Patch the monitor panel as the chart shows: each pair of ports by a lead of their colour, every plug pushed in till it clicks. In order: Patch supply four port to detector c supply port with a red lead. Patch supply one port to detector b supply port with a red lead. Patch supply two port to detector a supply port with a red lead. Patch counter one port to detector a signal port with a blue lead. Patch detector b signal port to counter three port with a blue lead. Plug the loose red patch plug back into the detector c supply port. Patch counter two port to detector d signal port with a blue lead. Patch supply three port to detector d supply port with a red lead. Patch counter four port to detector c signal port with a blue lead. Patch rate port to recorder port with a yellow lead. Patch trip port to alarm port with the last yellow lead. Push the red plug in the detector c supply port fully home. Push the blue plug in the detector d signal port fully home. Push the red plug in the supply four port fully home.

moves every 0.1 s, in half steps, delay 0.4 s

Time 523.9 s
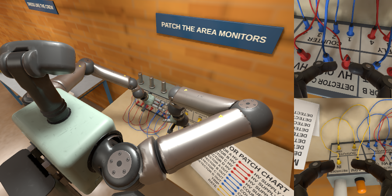C542 R534689391520594528419499559026t500477629i523603628m500521631r477603629e562589320 L498720469544583536423514562018t500519629i523399630m500483630r477398629e402619452

L497454482489500516500e526462498
L499446484485498521500m500498500e539456493
L512440488480498528500e562458485
L523438494477498530500e586458471
L533438500475498533500e601462460
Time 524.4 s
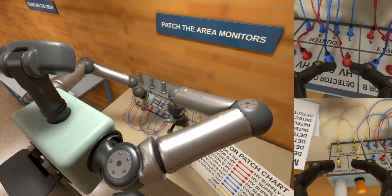C542 R534689391520594528419500559026t500477629i523603628m500521631r477603629e562589320 L497717468540585533423512562022t500521629i523399630m500481630r477398629e403616452

L535442502477498530500
L526458499482498523500
L516468499487498517500
L504484499493498507500
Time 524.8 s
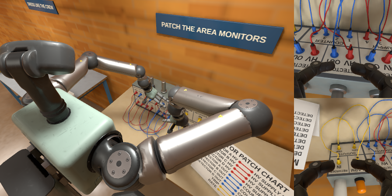C542 R534688391520594528419500559026t500477629i523603628m500521631r477603629e562589320 L499706466524595522420506560026t500522628i523399630m500479631r477398629e414607449

hold
hold
hold
L498498498
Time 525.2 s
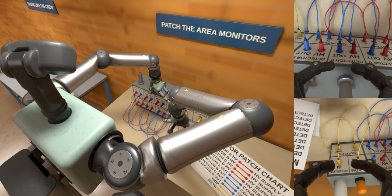C542 R535689391519594528419499559026t500477629i523603628m500521631r477603629e562589320 L505697466506600508419500559026t500522629i523399630m500479631r477398629e433603439

hold
L491502495502500498500t500496500m500503500
L476512490505500495500t500497500i500499499m500503499
L459522485510502490500t500492497i500501501m500512494r500502502
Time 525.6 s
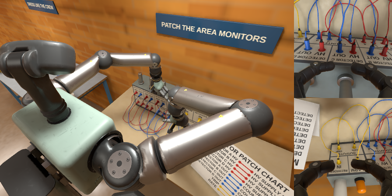C542 R534688391520594528419499559026t500477629i523603628m500521631r477603629e562589320 L505696466505600507419500558026t500522629i523399630m500479631r477398629e434603438

L442532480514502485500t500498500i500499499m500502500r500500499
L435540475517502483500t500498499i500499499m500505499r500501500
L435548475519502480500t500492497i500501501m500512495r500502502
L444552481519502480500t500502501i500498498m500499502r500497497
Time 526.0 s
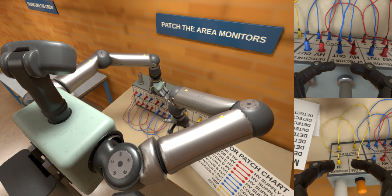C542 R535689391519594528419499559026t500477629i523603628m500521631r477603629e562589320 L504697465506599509419500558022t500520629i523399630m500481630r477398629e430603441

L454556490519502480500t500502502m500495503r500496496e434532520
L459560495519502480500e441538512
L463560496519502480500t500502501i500497497r500497498e448542507
L465554498517502483500r500498498e456538504
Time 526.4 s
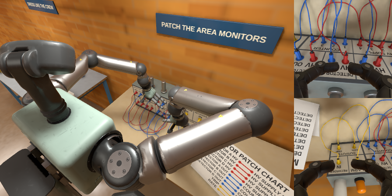C542 R534688391520594528419499559026t500477629i523603628m500521631r477603629e562589320 L492706461519596521420503560010t500516627i523400631m500489628r477402633e410607450

L473538499512502488500r500496496
L484522499508502490500
hold
L498502498
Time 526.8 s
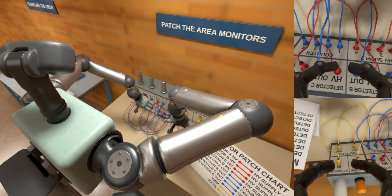C542 R534689391520594528419499559026t500477629i523603628m500521631r477603629e562589320 L483719460532588534421505561016t500518629i523400631m500484630r477401633e397614453

hold
hold
L498498498
R496500501t500503500m500498500 L496496499
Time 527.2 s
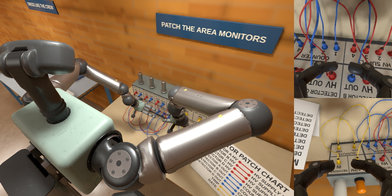C542 R534688391520594528419500559026t500477629i523603628m500521631r477603629e562589320 L479724460539583539422507562017t500518629i523400631m500484630r477398629e392619453

R492508514504498499500t500501500m500499500 L489490498498500502500
R488516535506498499500t500506498i500497503m500493497r500498502 L480484499498498502500
R480530560510498498500t500501500i500500501m500499500r500501500 L468474502497496505500
R474542582514498500500t500501499m500498499r500499500 L454466504497496507500
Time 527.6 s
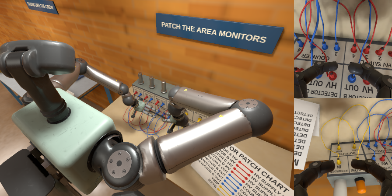C542 R534689391520594528419499559026t500477629i523603628m500521631r477603629e562589320 L479724460539583539422507562017t500518629i523400631m500484630r477397629e392619453

R470548595518498499500t500507497i500497502m500489495r500498502e479544569 L444454504495494507500
R469552601520498499500t500500501i500500499m500500501r500501499e474548572 L436448503493492509500
R467552601520498501500t500501500i500501499m500498500r500502498e471550566 L432446504493492509500
R469552601520498501500t500498501i500502498m500505503r500503497 L432444504493492509500
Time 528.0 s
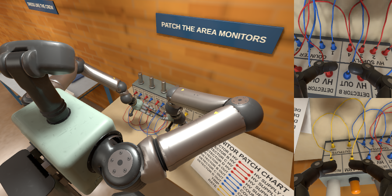C542 R531694401520592533418497557019t500481628i523603629m500517630r477603629e560592326 L474720460536585538421506561017t500518629i523400631m500484630r477397629e388616454

R480550595518498499500t500499501r500503497 L434446503493492509500e454460494
R491548587514498500500i500504496 L436446503493492509500
R504544570510498500500i500507494 L441452502493494509500
R516540556 L451460500495494509500
